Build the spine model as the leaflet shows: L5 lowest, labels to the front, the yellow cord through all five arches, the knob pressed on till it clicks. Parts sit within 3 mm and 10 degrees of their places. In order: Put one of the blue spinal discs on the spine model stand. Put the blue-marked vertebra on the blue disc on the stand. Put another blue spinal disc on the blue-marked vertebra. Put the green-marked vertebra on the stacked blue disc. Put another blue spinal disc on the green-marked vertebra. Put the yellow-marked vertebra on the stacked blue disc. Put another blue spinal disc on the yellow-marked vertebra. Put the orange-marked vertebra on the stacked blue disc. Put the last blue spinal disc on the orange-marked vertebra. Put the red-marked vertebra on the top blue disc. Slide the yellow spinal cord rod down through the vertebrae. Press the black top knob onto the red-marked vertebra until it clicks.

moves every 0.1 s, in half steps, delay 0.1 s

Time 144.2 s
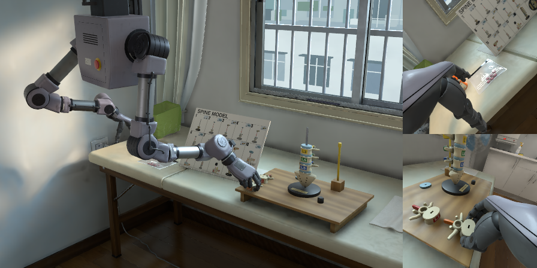C518 R545702698523593530579500439037t515521624i523573625m505572625r489540561l473538556e443644661 L406684804500600500420500439096t515512623i526395624m505394625r484394622l460398603e325616741

hold
R500496500m500495499r500501497l500501498
R502486500
R504474500
R508458499r500501499l500501498
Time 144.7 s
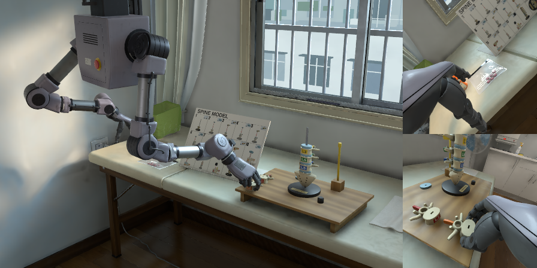C518 R545700698523593530579500439037t515520624i523572625m505572625r488541557l473539553e443644661 L406684804500600500420500439096t515512623i526395624m505394625r484394622l460398603e325616741

R512444499
R520430498500502498500
R528422500
R536412499500504500500
R540412499
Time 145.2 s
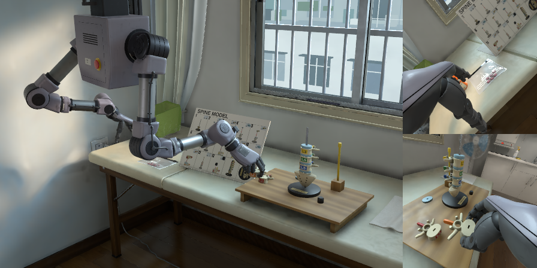C518 R551682698524592530578499438037t515520624i523572625m505572625r488542556l472540551e449645659 L406684804500600500420500439096t515512623i526395624m505394625r484394622l460398603e325616741

R544408497500502500500
R544410497498502500500
R544410499498504500500
R544412499500504500500
R546414498
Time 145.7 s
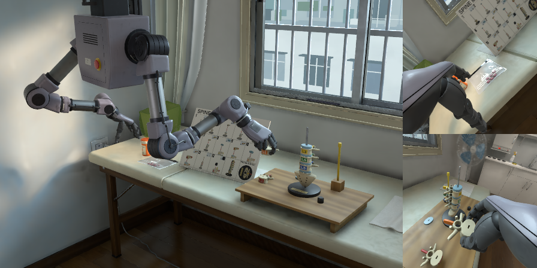C518 R562658697525593529576500435037t515520624i523572625m505572625r488542556l472540551e468643658 L406684804500600500420500439096t515512623i526395624m505394625r484394622l460398603e325616741

R546416496500502500500
R544424497
R538434499500502500500
R532446499
R524462498500502500500
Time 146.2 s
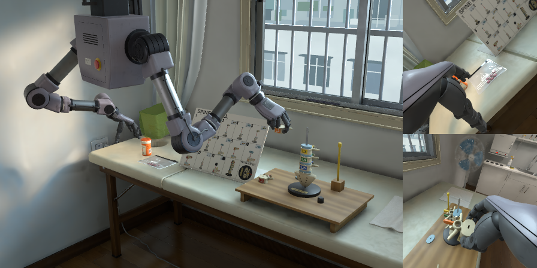C518 R573639697525592529575500434037t515520624i523572625m505572625r488542556l472540551e485639659 L406684804500600500420500439096t515512623i526395624m505394625r484394622l460398603e325616741

R516476499
R510486499
hold
hold
hold
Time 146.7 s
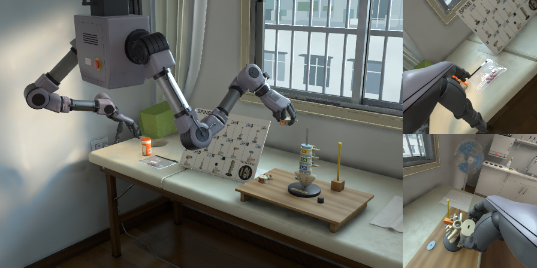C518 R577633696525592528575500434037t515520624i523572625m505572625r488542556l472540551e492636659 L406684804500600500420500439096t515512623i526395624m505394625r484394622l460398603e325616741

hold
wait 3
R516500499
R534500497
R546498494
R548500494
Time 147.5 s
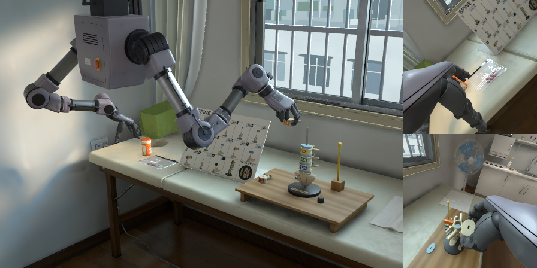C518 R583633696525593528575500434037t515520624i523572625m505572625r488542556l472540551e496634659 L406684804500600500420500439096t515512623i526395624m505394625r484394622l460398603e325616741

R550500496
R550500496500502502500
R548500496
R542502495t502510498m500494498r500501500l500501500
R528502496
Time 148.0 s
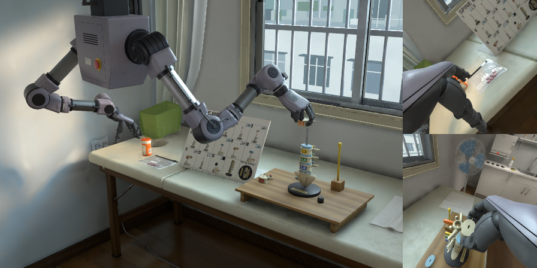C518 R596633694524593528574501433037t515520624i523572625m505572625r488542556l472540551e503629661 L406684804500600500420500439096t515512623i526395624m505394625r484394622l460398603e325616741

R518502499
R510504499
R502504500
R498504500
R500506500
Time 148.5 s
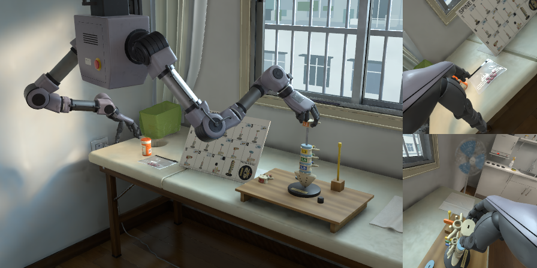C518 R598634694525593528574501433037t516520624i523572625m505572625r488543556l472541551e504629662 L406684804500600500420500439096t515512623i526395624m505394625r484394622l460398603e325616741

R500506500
R500506500
R500506500
R500506500t500510499m500495499
hold
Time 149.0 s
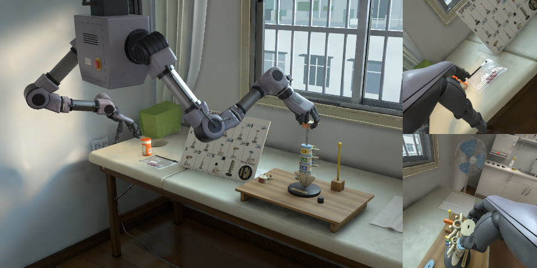C518 R598635694525593528574500433037t516520624i523572625m505572625r488543556l472541551e504629662 L406684804500600500420500439096t515512623i526395624m505394625r484394622l460398603e325616741

hold
hold
hold
R500510500
R500522500
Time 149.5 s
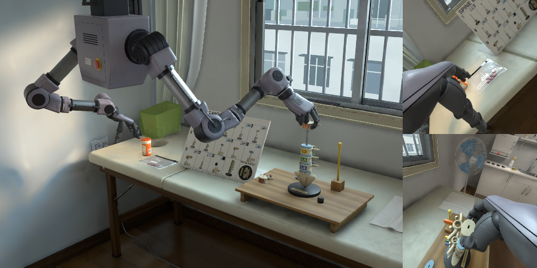C518 R598636694525593528574500433037t516520625i523572625m505572625r488543556l472541551e503630662 L406684804500600500420500439096t515512623i526395624m505394625r484394622l460398603e325616741

R498534500
R500542500
R500548502
R498548502
R500540500
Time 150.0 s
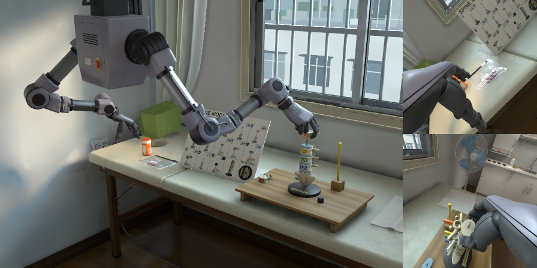C518 R598646694525593528574501433037t515520625i523572625m505572625r488543556l472541551e500632662 L406684804500600500420500439096t515512623i526395624m505394625r484394622l460398603e325616741

R500532500
R500520500
R500512500
hold
hold
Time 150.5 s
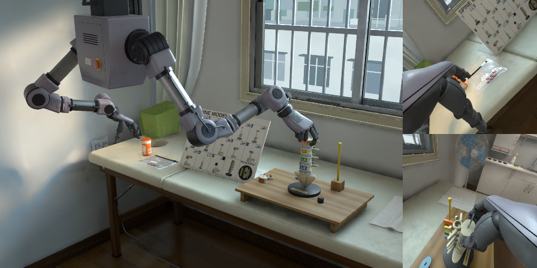C518 R598653694525593528574500433037t515520625i523573625m505572625r488543556l472541551e497634662 L406684804500600500420500439096t515512623i526395624m505394625r484394622l460398603e325616741

Rt500507499i500496500m500496499
Rt500502500i500499500m500499500
Rt500499500i500501500m500501500
hold
Ri500501500m500501500
Rt500499500i500501500m500501500
Rt500497500i500503500m500503500
Rt500493500i501506500m500507500r500499503l500499502
Rt500494500r500499505l501498505
Rt500497500i500504500r500499505l501498506
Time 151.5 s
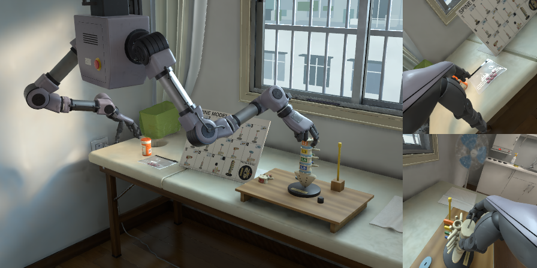C518 R598653694525593528574501433051t515513625i523579625m505580625r488542559l472539553e497634662 L406684804500600500420500439096t515512623i526395624m505394625r484394622l460398603e325616741

Rr500499505l500498505
Rr500499504l500499503
R498500500r500499504l500500502
R494498494r500499502
R489496487l500500501
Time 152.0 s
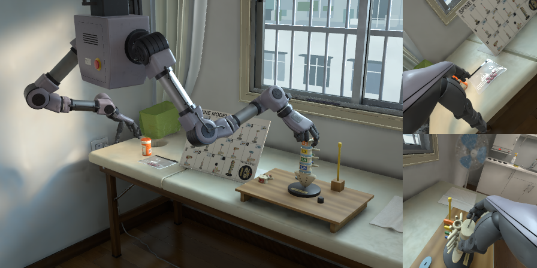C518 R598653694525593528574501433053t515512625i524581625m505581625r489540566l473538559e497634661 L406684804500600500420500439096t515512623i526395624m505394625r484394622l460398603e325616741

R482492477
R476490470498500500500
R471488466
R469486464
R473484468
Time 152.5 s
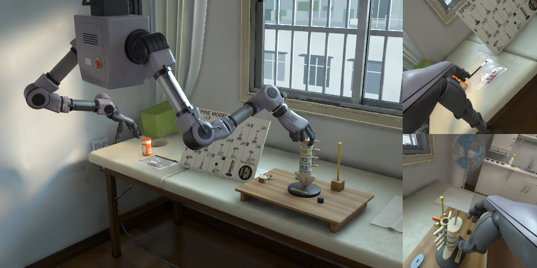C518 R591650686525593527574500433053t515512625i524581625m505581625r489540566l473538560e493632648 L406684804500600500420500439096t515512623i526395624m505394625r484394622l460398603e325616742

R478486476
R487492487
hold
R500500500
hold
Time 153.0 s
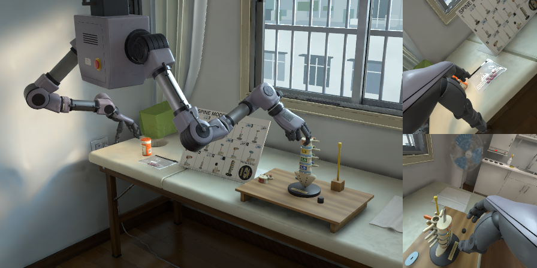C518 R588648683525593527574500433053t515512625i524581625m505581625r489540566l473538560e492629641 L406684804500600500420500439096t515512623i526395624m505394625r484394622l460398603e325616742

hold
Rt500498500i500504501m500496498
Rt500490501i501511502m500482489
Rt500482500i502518500m500469472
Rt500480498i502518498m500470459
Rt500486498m500485466
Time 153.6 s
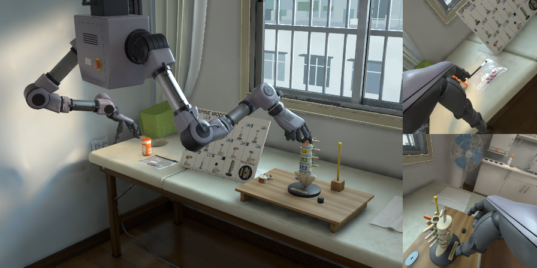C518 R588648682525593527574500433064t515495625i525600626m505549596r489540566l473538560e493629641 L406684804500600500420500439096t515512623i526395624m505394625r484394622l460398603e325616741

Rt500492498m500495480
Rm500499491
Rm500499496
R498504502t500506501i500499500
R493522513498498500500t500510502i499495501
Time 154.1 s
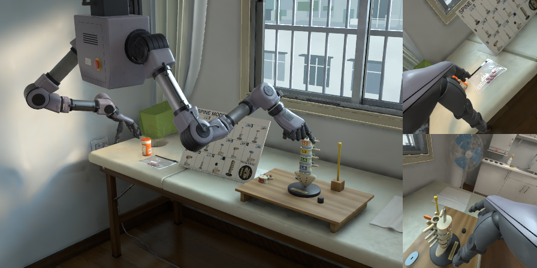C518 R588648683525593527574500433070t515489623i526604625m505544574r489540566l473538560e492630641 L406684804500600500420500439096t515512623i526395624m505394625r484394622l460398603e325616741

R484544525496496500500t500512501i499492501
R469558537494492500500t500511499i499491500
R453564544492490503500t500510494i499490500
R448568552488488503500t500510489i499490495
R449566564486486503500t500510487i499490491
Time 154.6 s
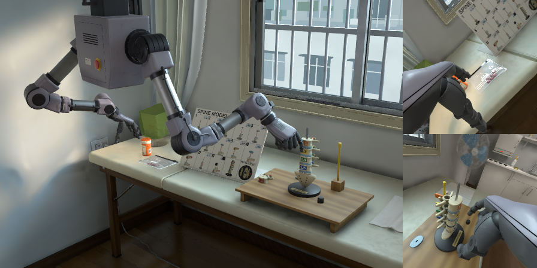C518 R579663692521595523579497439042t515508619i524588625m505544574r489540566l473538560e480640656 L406684804500600500421500439096t515512623i526395624m505394625r484394622l460398603e325616741

R460560573488486503500t500504493i499491487
R472558580488484503500t500504494i500497493
R489556585486482503500t500502497i500496493
R505552588488480505500t500504499i500497500
R525550586489478507500t500510498i499490498m500500497r500500498l500500498
